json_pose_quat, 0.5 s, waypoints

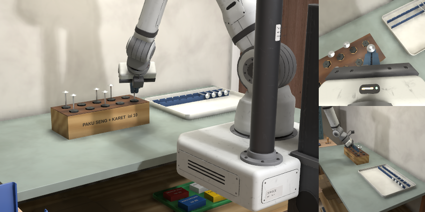R 583 41 116, 64 -31 -70, -44 -90 0, 2. Base. Camera -813 948 506, 78 -56 -26, -58 -81 0
{"arm": {"position": [0.583, 0.041, 0.116], "rotation": [0.086, 0.899, -0.208, 0.375], "gripper": 0.002}, "base": [0.000, 0.000, 0.000]}

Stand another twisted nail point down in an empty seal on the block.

{"arm": {"position": [0.583, 0.055, 0.134], "rotation": [0.087, 0.899, -0.215, 0.372], "gripper": 0.000}}
